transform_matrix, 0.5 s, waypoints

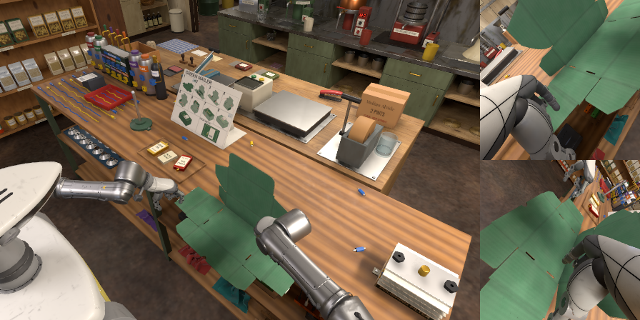R 590 -152 93, 24 -12 -96, 7 99 -11, 73, tips 9 -10 133, 16 111 135, 6 47 80, -11 43 72. L 506 269 48, 1 0 -100, -91 41 -1, 45, tips 12 -7 133, 16 -91 133, 7 -47 80, -11 -43 71. Base. Camera 101 -423 935, 58 48 -65, 64 -77 0
right matrix: -0.967 0.073 0.242 0.590 0.043 0.991 -0.125 -0.152 -0.249 -0.110 -0.962 0.093; gripper: 0.073; thumb: 0.009 -0.010 0.133; index: 0.016 0.111 0.135; middle: 0.006 0.047 0.080; ring: -0.011 0.043 0.072
left matrix: -0.411 -0.911 0.010 0.506 -0.911 0.411 -0.004 0.269 0.000 -0.011 -1.000 0.048; gripper: 0.045; thumb: 0.012 -0.007 0.133; index: 0.016 -0.091 0.133; middle: 0.007 -0.047 0.080; ring: -0.011 -0.043 0.071
base: 0.000 0.000 0.000

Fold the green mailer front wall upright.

right matrix: -0.888 0.099 0.450 0.609 0.084 0.995 -0.052 -0.039 -0.452 -0.008 -0.892 0.060; thumb: 0.008 -0.010 0.133; index: 0.016 0.112 0.135
left matrix: -0.411 -0.911 0.011 0.506 -0.911 0.411 -0.004 0.269 -0.001 -0.012 -1.000 0.048; gripper: 0.030; thumb: 0.014 -0.018 0.125; index: 0.016 -0.081 0.124; middle: 0.007 -0.047 0.081
